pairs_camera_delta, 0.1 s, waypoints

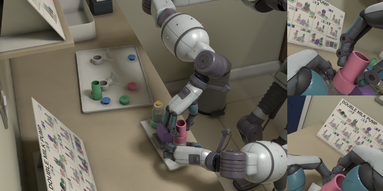R 130 116 1525, 2 80 60, -91 26 -33, 28, tips 21 34 153, 34 82 154, 8 82 153. L 132 183 1569, -14 -12 98, 99 -11 13, 41, tips 22 -27 153, 34 -89 155, 8 -89 154. Base. Camera 1213, -1 -77 -64

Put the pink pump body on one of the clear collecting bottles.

R: position x=-1 y=+0 z=+0 rotation rx=+1.1 ry=+18.3 rz=+16.3 grip=-14 thumb thumb_x=+3 thumb_y=+26 thumb_z=-8 index index_x=-2 index_y=-14 index_z=-4 middle middle_x=+0 middle_y=-12 middle_z=-5 | L: position x=+0 y=+0 z=-1 rotation rx=-0.1 ry=-0.1 rz=+0.2 grip=-13 thumb thumb_x=+3 thumb_y=-34 thumb_z=-10 index index_x=-2 index_y=+18 index_z=-4 middle middle_x=-1 middle_y=+17 middle_z=-5 | base forward=+0 left=+0 turn_left=+0.0
